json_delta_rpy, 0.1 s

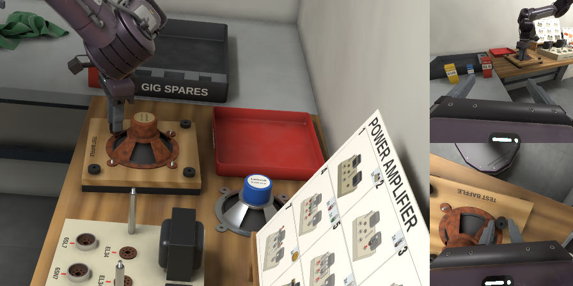R 430 -114 59, 0 0 -100, 40 92 0, 28. L 408 350 162, 38 -91 -15, -93 -37 -8, 110. Base. Camera -425 -1094 840, 66 53 -53, 67 -73 10

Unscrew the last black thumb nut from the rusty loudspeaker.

{"right": {"position": {"x": 0.2, "y": 0.0, "z": 0.5}, "rotation": {"roll": 0.0, "pitch": 0.0, "yaw": 11.2}, "grip": 0.15}}
